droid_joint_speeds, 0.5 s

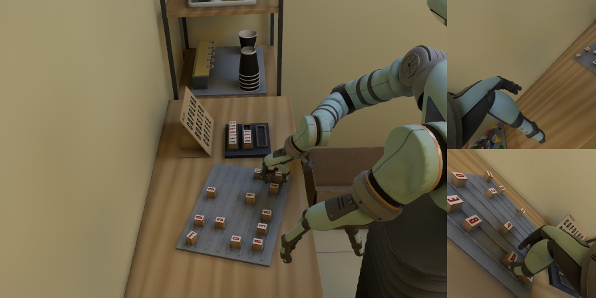R joints 32 46 -40 130 59 -123 117, 425 -190 53, 0 1 -100, 97 -26 0, 19, tips 12 18 104, 13 61 105, 5 37 62. L joints 14 111 29 122 130 -94 73, 392 325 391, 0 0 -100, -100 0 0, 81, tips 13 10 103, 18 -89 104, 3 -89 105. Torso joints 239. Base. Camera 491 738 903, 6 -78 -62, -100 -3 -6

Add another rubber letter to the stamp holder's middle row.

[-0.04, -0.01, -0.06, -0.06, -0.15, 0.14, -0.06, 0.77, 0.000, 0.000, 0.000, 0.000, 0.000, 0.000, 0.000, 0.000, 0.000, 0.00, 0.00, 0.00, 0.00, 0.00, 0.00, 0.00, 0.00, 0.000, 0.000, 0.000, 0.000, 0.000, 0.000, 0.000, 0.000, 0.000, 0.000, 0.000, 0.000, 0.000]
